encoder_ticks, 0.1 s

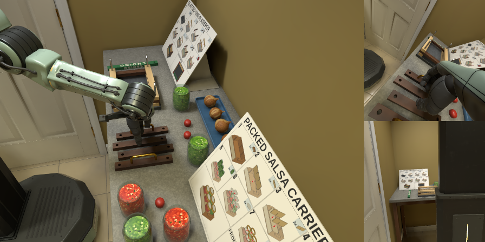R joints 26 36 48 30 -99 -117, 604 -153 65, 1 -6 -100, -3 100 -6, 36, tips 19 29 148, 31 83 150, 8 83 150, -14 48 80. Torso joints 828. Base. Camera 652 -786 711, 12 72 -68, 99 -14 2
2339,2457,2593,2388,921,721,36,19,29,148,31,83,150,8,83,150,-14,48,80,828,0,0,2048

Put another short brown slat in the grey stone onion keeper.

2341,2500,2495,2369,951,664,36,19,28,148,31,83,150,8,83,150,-14,48,80,828,0,0,2048
